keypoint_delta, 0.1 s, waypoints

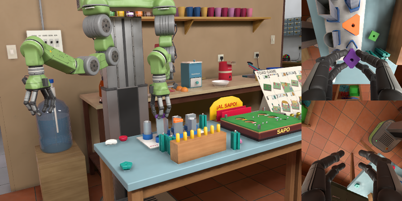R -457 235 1057, 0 100 0, 47 0 88, 34, tips 19 -25 146, 18 25 146, -18 25 146, -18 -25 146. L 31 301 1161, 1 100 1, 42 0 -91, 17, tips 19 16 146, 18 -17 146, -18 -17 146, -18 17 146. Base. Camera 1236, -1 20 98, 100 5 0

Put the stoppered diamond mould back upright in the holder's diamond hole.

R500500499500501502500501502t500500500i500500500m500500500r500500500 L501512500493499511505499486t500493497i500509497m500512496r500488496 B499500500
